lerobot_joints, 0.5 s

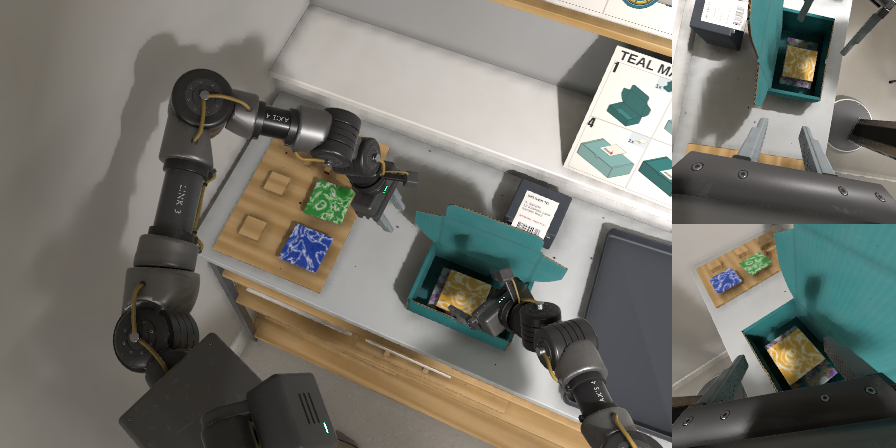R joints 78 22 -101 84 -30 8 -114, 585 8 147, 10 71 -69, 99 -11 4, 105. L joints 110 38 -124 102 -44 12 -97, 568 222 235, 14 -33 -93, -95 -30 -4, 44. Torso joints 873. Base. Camera 69 -204 1574, 27 33 -90, 70 -71 -5
{"right_j1.pos": 78.3, "right_j2.pos": 22.4, "right_j3.pos": -101.4, "right_j4.pos": 84.0, "right_j5.pos": -30.1, "right_j6.pos": 8.0, "right_j7.pos": -113.9, "right_grip.pos": 95, "left_j1.pos": 109.7, "left_j2.pos": 38.2, "left_j3.pos": -123.9, "left_j4.pos": 102.4, "left_j5.pos": -44.2, "left_j6.pos": 11.6, "left_j7.pos": -97.2, "left_grip.pos": 40, "t1.pos": 873.1, "forward.pos": 0.0, "left.pos": 0.0, "turn_left.pos": 0.0}

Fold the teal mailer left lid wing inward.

{"right_j1.pos": 78.0, "right_j2.pos": 23.9, "right_j3.pos": -100.5, "right_j4.pos": 86.5, "right_j5.pos": -29.5, "right_j6.pos": 6.0, "right_j7.pos": -112.0, "right_grip.pos": 95, "left_j1.pos": 107.3, "left_j2.pos": 33.4, "left_j3.pos": -124.5, "left_j4.pos": 86.8, "left_j5.pos": -45.3, "left_j6.pos": 21.2, "left_j7.pos": -101.9, "left_grip.pos": 40, "t1.pos": 873.1, "forward.pos": 0.0, "left.pos": 0.0, "turn_left.pos": 0.0}
